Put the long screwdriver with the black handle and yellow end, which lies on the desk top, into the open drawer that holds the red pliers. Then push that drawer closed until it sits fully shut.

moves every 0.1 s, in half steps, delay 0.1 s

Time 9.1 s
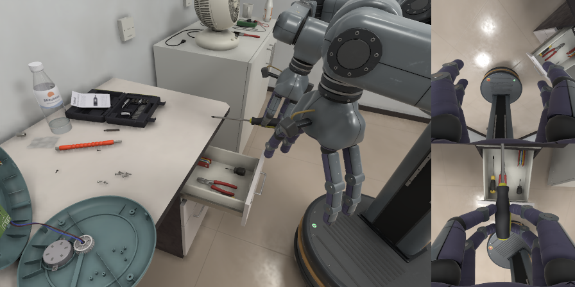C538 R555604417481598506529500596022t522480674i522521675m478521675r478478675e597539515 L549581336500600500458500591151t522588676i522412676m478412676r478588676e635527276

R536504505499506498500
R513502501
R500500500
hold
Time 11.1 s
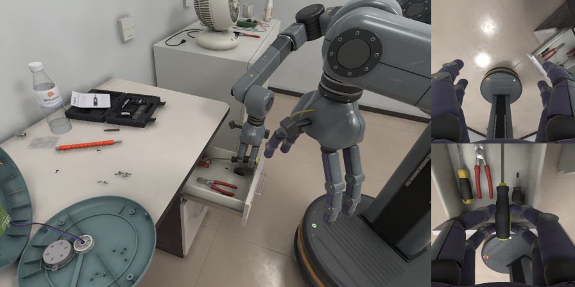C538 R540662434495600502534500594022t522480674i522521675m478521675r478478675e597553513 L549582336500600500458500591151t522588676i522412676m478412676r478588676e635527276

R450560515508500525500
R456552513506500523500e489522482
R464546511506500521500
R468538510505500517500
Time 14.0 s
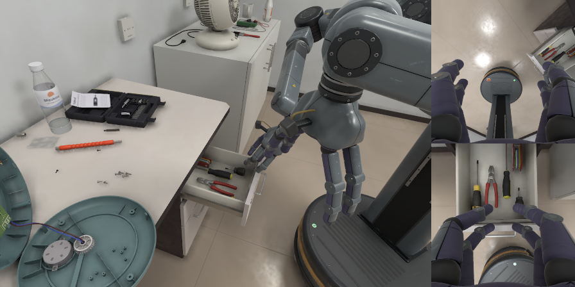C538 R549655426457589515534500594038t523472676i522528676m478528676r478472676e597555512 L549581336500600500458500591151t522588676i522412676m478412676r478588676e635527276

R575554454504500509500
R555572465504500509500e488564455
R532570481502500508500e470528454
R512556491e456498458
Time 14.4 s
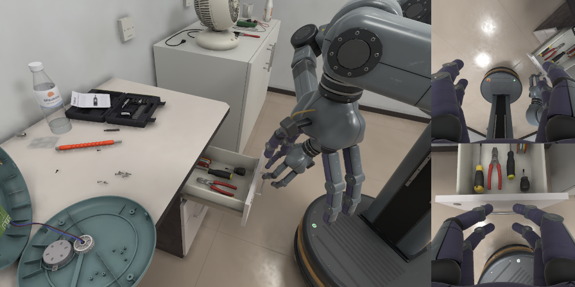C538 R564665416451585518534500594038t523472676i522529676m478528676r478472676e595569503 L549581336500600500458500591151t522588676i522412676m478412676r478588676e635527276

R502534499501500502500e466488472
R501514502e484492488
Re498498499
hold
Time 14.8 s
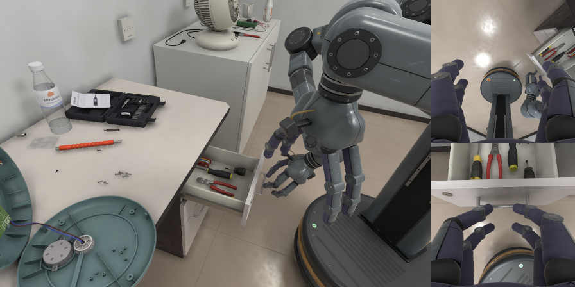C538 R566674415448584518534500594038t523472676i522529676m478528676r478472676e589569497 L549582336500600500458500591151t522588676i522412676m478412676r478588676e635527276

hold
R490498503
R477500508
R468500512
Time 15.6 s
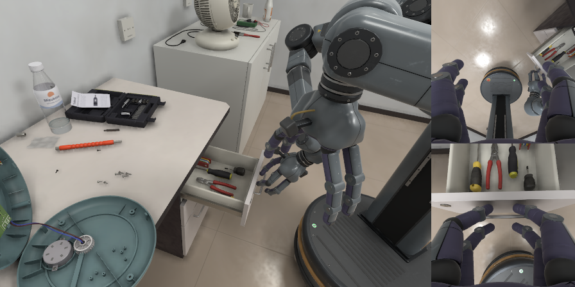C538 R559674418448583519534500594037t522472676i522529676m478528676r478472676e589567499 L549581336500600500458500591151t522588676i522412676m478412676r478588676e635527276

R434502523504500509500
R424502526505500511500e487482497
R417502530503500512500e477472491
R411502531504500514500e472468489
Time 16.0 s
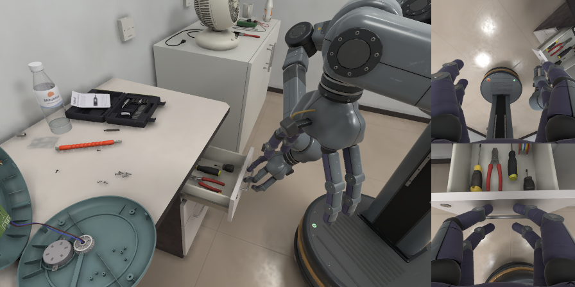C538 R545674422443580521534500594038t522472676i522529676m478528676r478472676e588564499 L549581336500600500458500591151t522588676i522412676m478412676r478588676e635527276

R410502534505500513500e471468485
R412500533505500511500e472470480
R411500531505500511500i500499501e472470478
R419502529505500511500e476478477
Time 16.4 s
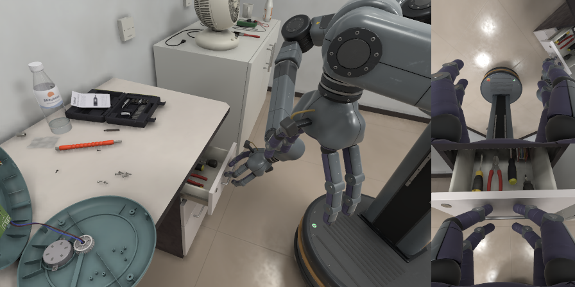C538 R526675429436573523534500594039t522471676i522529676m478528676r478472676e582558495 L549581336500600500458500591151t522588676i522412676m478412676r478588676e635527276

R424500526503500510500e480484480
R436500523502500506500e486488487
R445500520
R456500515
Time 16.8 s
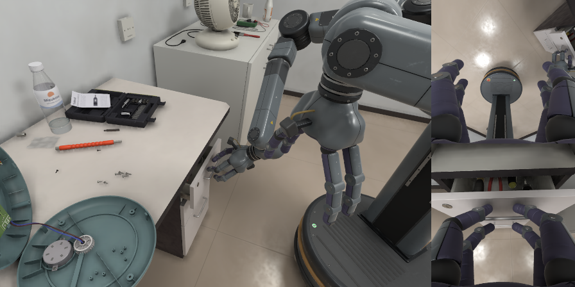C538 R510675435432568525535500594038t522471676i522529677m478528676r478472676e577554491 L549582336500600500458500591151t522588676i522412676m478412676r478588676e635527276

R466500513
R473500509500498500500i500500499
R479500507
R485498506
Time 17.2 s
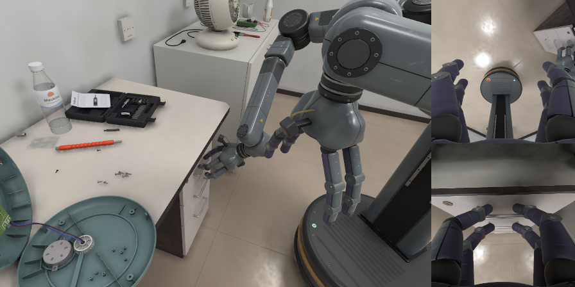C538 R502675438431568525534500594038t522471676i522528676m478528676r478472676e577554491 L549582336500600500458500591151t522588676i522412676m478412676r478588676e635527276

Ri500501500
hold
Ri500501501
Rt500498500i500503501m500502500r500498500
R508496498t500488500i500513501m500511500r500490500
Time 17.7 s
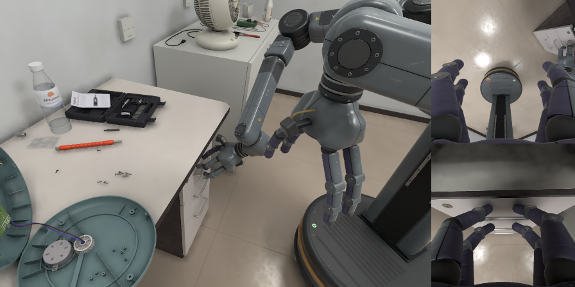C538 R501675438432569525534500594038t522471676i522528675m478528676r478472676e577554491 L549581336500600500458500591151t522588676i522412676m478412676r478588676e635527276

R529490491t500477500i500525501m500519500r500481500
R555488482t500474500i500530500m500525500r500475500
R574484473t500480500m500523500r500477500
R581482471i500511499e501494504
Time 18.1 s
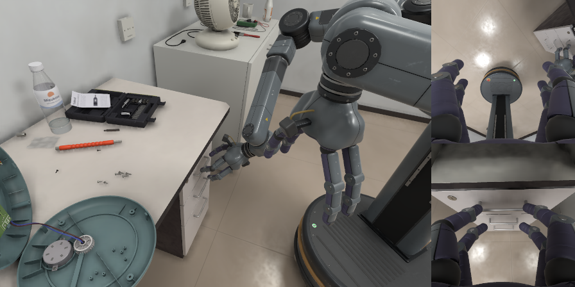C538 R509673436431568525534500594087t522447676i522553677m478549677r478451676e578553492 L549582336500600500458500591151t522588676i522412676m478412676r478588676e635527276

R579482471e492488494
R564484477e489486490
R547490484e491494490
R526494489
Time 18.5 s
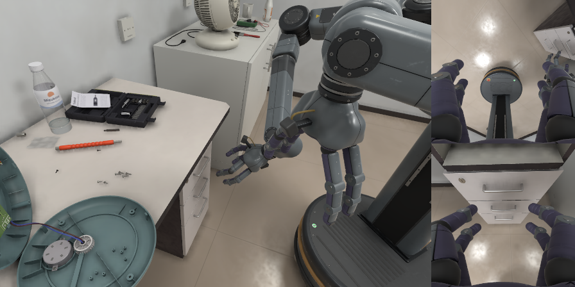C538 R524669430431568524534500594100t522441676i522559676m478559676r478441676e577551492 L549582336500600500458500591151t522588676i522412676m478412676r478588676e635527276

hold
hold
hold
hold
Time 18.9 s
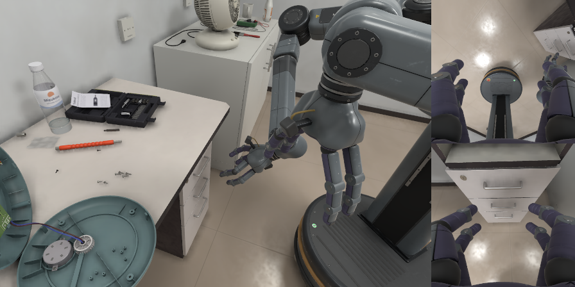C538 R526668429431568525534500594100t522441676i522559676m478559676r478441676e576551491 L549581336500600500458500591151t522588676i522412676m478412676r478588676e635527276

hold
hold
hold
hold
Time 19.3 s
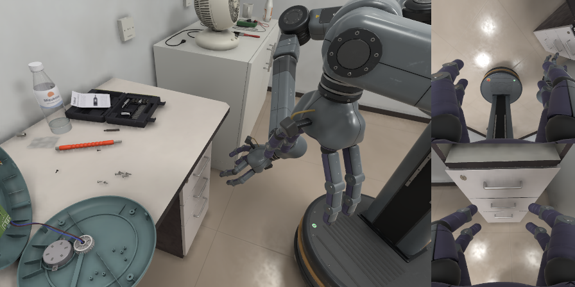C538 R526668429431568525534500594100t522441676i522559676m478559676r478441676e576551491 L549582336500600500458500591151t522588676i522412676m478412676r478588676e635527276

hold
hold
hold
hold
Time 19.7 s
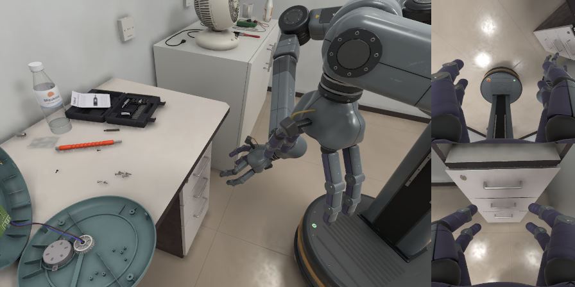C538 R526668429431568525534500594100t522441676i522559676m478559676r478441676e576551491 L549582336500600500458500591151t522588676i522412676m478412676r478588676e635527276

done
